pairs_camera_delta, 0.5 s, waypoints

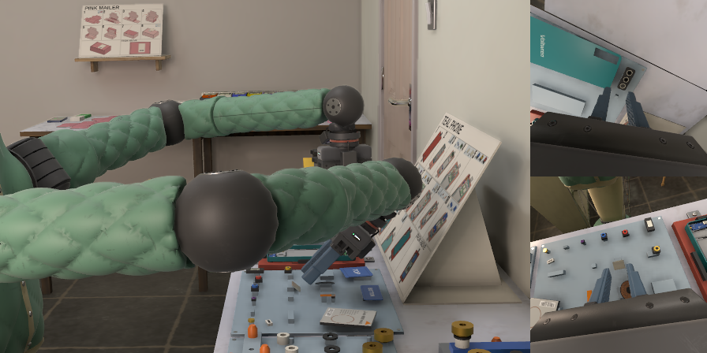R 77 163 1332, -67 72 16, 2 -20 98, 28. L 176 53 1723, 3 99 14, 99 -5 16, 28. Camera 1269, -3 -98 -19

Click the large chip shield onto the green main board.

R: position x=-19 y=+13 z=+4 rotation rx=-1.5 ry=+0.1 rz=-0.2 | L: position x=+0 y=+0 z=+0
